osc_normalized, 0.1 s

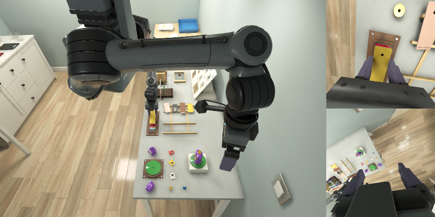R 541 -374 659, 0 0 -100, 0 -100 0, 94. L 76 212 55, 0 0 -100, 97 26 0, 41. Base. Camera 468 -675 1109, -23 66 -72, 96 28 -5

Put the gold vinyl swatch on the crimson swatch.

[0.000, 0.000, 0.000, 0.000, 0.000, 0.000, -1.00, 0.000, 0.000, -0.013, 0.000, 0.000, 0.000, 0.20, 0.000, 0.000, 0.000]
